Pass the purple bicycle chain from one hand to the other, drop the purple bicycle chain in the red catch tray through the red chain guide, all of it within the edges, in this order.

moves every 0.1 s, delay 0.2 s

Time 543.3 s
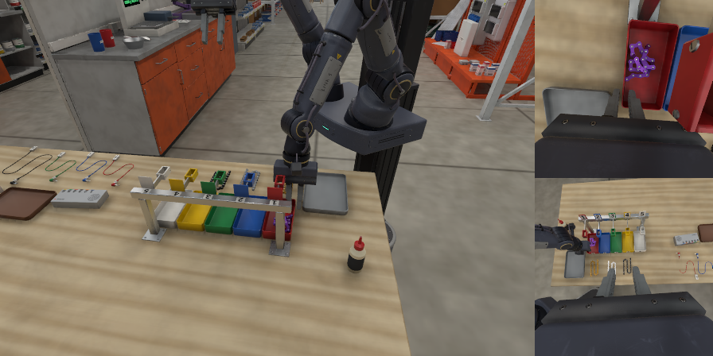C536 R462545468493582443401500512030e508504568 L515640410497599483401500517016e551515443

hold
L500499501500500500484
hold
hold
L501499501
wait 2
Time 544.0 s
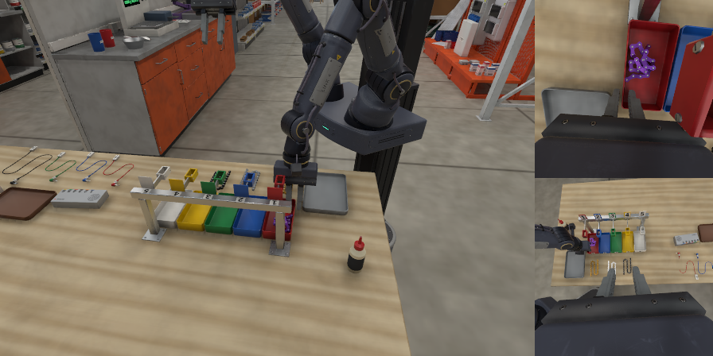C536 R462545468493582443401500512030e508504568 L515640410497599483401500517012e550516443

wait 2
L501496501
L502492501
L505486502
L511480502
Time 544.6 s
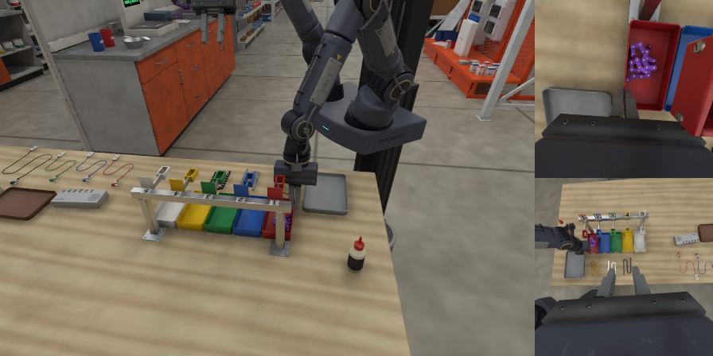C536 R462545468493582443401500512030e508504568 L515640410497599483401500517002e551515443

L520478504
L528478505
L532482502
L531487496
